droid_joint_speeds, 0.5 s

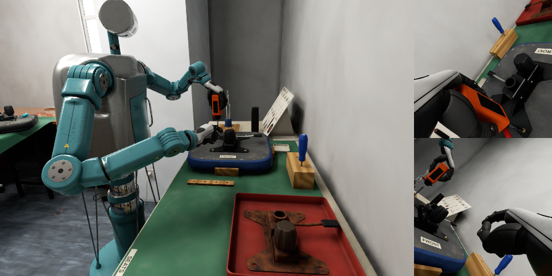R joints 2 44 -7 123 84 -32 -40, 457 -174 187, 45 49 -74, 50 55 67, 0, tips 33 78 94, 29 110 121, 5 40 64. L joints 42 55 -24 129 57 -85 24, 462 253 242, 4 2 -100, -92 40 -3, 36, tips 13 -21 124, 23 -71 126, 5 -73 125. Torso joints 300. Base. Camera 478 -994 492, -6 95 -32, 100 5 -5

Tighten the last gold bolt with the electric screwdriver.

[0.00, 0.00, 0.00, 0.00, 0.00, 0.00, 0.00, 1.00, 0.000, 0.000, 0.000, 0.000, 0.000, 0.000, 0.000, 0.000, 0.000, 0.41, -0.28, -0.16, -0.63, 0.22, 0.02, -0.65, 0.78, 0.002, -0.001, -0.001, 0.000, 0.000, 0.000, 0.000, 0.000, 0.000, 0.000, 0.000, 0.000, 0.000]
